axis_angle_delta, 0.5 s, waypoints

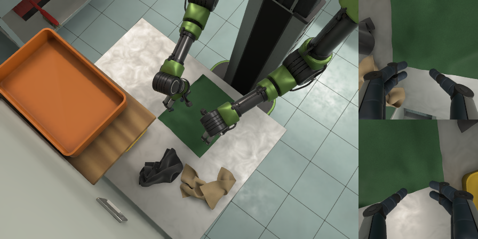R 406 -97 886, 17 2 -99, 97 -20 16, 44, tips 0 -31 145, 12 30 146, -12 30 146. L 413 104 886, 20 0 -98, -98 4 -20, 44, tips 0 31 145, 12 -30 146, -12 -30 147. Base. Camera 729 210 2141, -21 -19 -96, -66 75 0

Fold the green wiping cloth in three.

right position: 1.1 0.2 -0.4; rotation: -0.26 -0.02 0.96 8.7; gripper: 4.4; thumb: 0.0 0.0 0.0; index: 0.0 0.0 0.0; middle: 0.0 0.0 0.0
left position: 1.3 0.1 -0.4; rotation: 0.14 0.98 -0.12 1.8; gripper: 4.4; thumb: 0.0 0.0 0.0; index: 0.0 0.0 0.0; middle: 0.0 0.0 0.0
base: 0.0 0.0 0.0
